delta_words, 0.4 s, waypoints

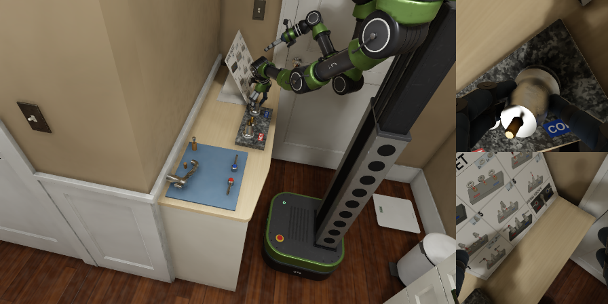R 300 672 1466, -34 77 55, 85 0 52, 126, tips 0 -75 146, 12 74 147, -12 74 147. L 195 910 1254, -21 96 -16, 78 27 57, 30, tips 0 23 144, 12 -23 146, -12 -24 146. Base. Camera 988, 3 71 70, 100 -5 0

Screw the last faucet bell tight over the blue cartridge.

R right 0 tipaway 0i500500500m500500500 L near 4 cw 61 close 15t500465481i500531486m500531487 B500500500
